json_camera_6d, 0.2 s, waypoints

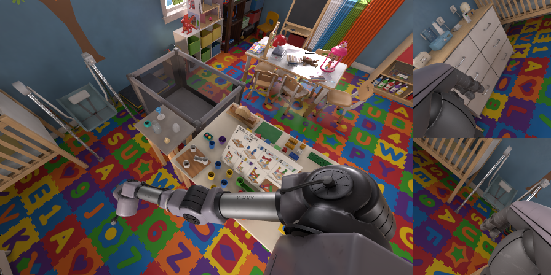R -410 309 807, -6 48 87, -77 -58 27, 96, tips 15 -12 123, 26 105 124, 5 106 125, -11 40 66, -27 37 59. L -321 654 488, -7 49 87, 98 -12 14, 96, tips 15 12 123, 26 -105 124, 5 -106 125, -16 -106 122, -40 -102 103. Base. Head -56 58. Camera 1044, 0 -54 -84
{"right": {"position": [-0.410, 0.309, 0.807], "rotation": [-0.633, 0.659, -0.407, -0.772, -0.577, 0.266], "gripper": 0.096, "thumb": [0.015, -0.012, 0.123], "index": [0.026, 0.105, 0.124], "middle": [0.005, 0.106, 0.125], "ring": [-0.011, 0.040, 0.066], "little": [-0.027, 0.037, 0.059]}, "left": {"position": [-0.321, 0.654, 0.488], "rotation": [-0.170, -0.862, 0.477, 0.983, -0.115, 0.143], "gripper": 0.096, "thumb": [0.015, 0.012, 0.123], "index": [0.026, -0.105, 0.124], "middle": [0.005, -0.106, 0.125], "ring": [-0.016, -0.106, 0.122], "little": [-0.040, -0.102, 0.103]}, "base": [0.000, 0.000, 0.000], "head": [-0.972, 1.004]}

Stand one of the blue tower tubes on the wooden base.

{"right": {"position": [-0.394, 0.252, 0.855], "rotation": [-0.722, 0.580, -0.377, -0.663, -0.736, 0.139], "gripper": 0.096, "thumb": [0.015, -0.012, 0.123], "index": [0.026, 0.105, 0.124], "middle": [0.005, 0.106, 0.125], "ring": [-0.011, 0.040, 0.066], "little": [-0.027, 0.037, 0.060]}, "left": {"position": [-0.321, 0.654, 0.488], "rotation": [-0.171, -0.862, 0.477, 0.983, -0.115, 0.143], "gripper": 0.096, "thumb": [0.015, 0.012, 0.123], "index": [0.026, -0.105, 0.124], "middle": [0.005, -0.106, 0.125], "ring": [-0.016, -0.106, 0.122], "little": [-0.040, -0.102, 0.103]}, "base": [0.000, 0.000, 0.000], "head": [-0.961, 1.006]}
